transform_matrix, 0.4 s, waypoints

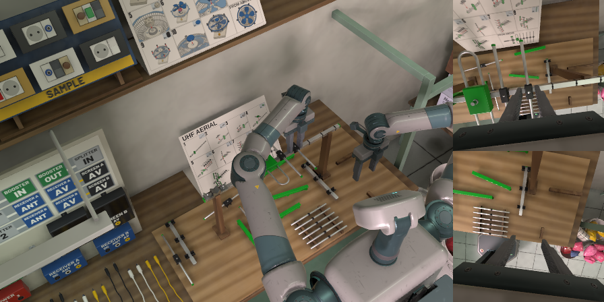R 433 -358 228, 1 0 -100, 1 -100 0, 70. L 635 -182 303, 0 -1 -100, 0 -100 1, 34. Base. Camera -242 569 1666, 57 -30 -77, -53 -85 -6
right matrix: 1.000 0.007 0.008 0.433 0.007 -1.000 0.001 -0.358 0.008 -0.001 -1.000 0.228; gripper: 0.070
left matrix: 1.000 0.000 0.005 0.635 0.000 -1.000 -0.010 -0.182 0.005 0.010 -1.000 0.303; gripper: 0.034
base: 0.000 0.000 0.000

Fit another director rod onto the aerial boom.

right matrix: 1.000 0.007 0.008 0.433 0.007 -1.000 0.001 -0.358 0.009 -0.001 -1.000 0.229
left matrix: 1.000 -0.001 0.006 0.634 -0.001 -1.000 -0.010 -0.183 0.006 0.010 -1.000 0.317
